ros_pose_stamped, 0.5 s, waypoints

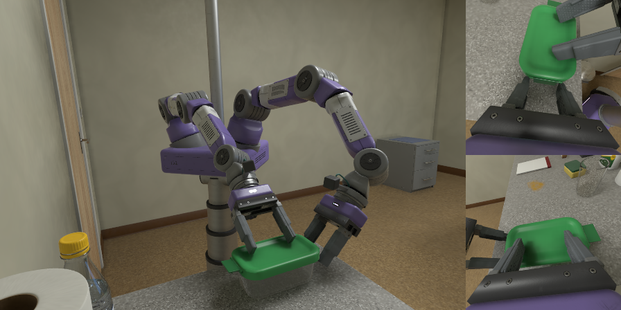R 572 381 82, 57 58 -59, 71 -70 0, 80. L 515 461 38, 48 -48 -73, -71 -71 0, 54. Camera 1099 522 378, -90 -37 -21, -37 93 -5
right_pose: {position: {x: 0.5722, y: 0.3805, z: 0.0821}, orientation: {x: -0.821, y: -0.345, z: -0.419, w: 0.176}}
right_gripper: {position: 0.0800}
left_pose: {position: {x: 0.5150, y: 0.4610, z: 0.0385}, orientation: {x: 0.859, y: -0.358, z: 0.339, w: 0.139}}
left_gripper: {position: 0.0540}

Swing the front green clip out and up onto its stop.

right_pose: {position: {x: 0.5712, y: 0.3796, z: 0.0770}, orientation: {x: -0.824, y: -0.345, z: -0.415, w: 0.175}}
left_pose: {position: {x: 0.5154, y: 0.4614, z: 0.0381}, orientation: {x: 0.859, y: -0.357, z: 0.339, w: 0.139}}
left_gripper: {position: 0.0292}
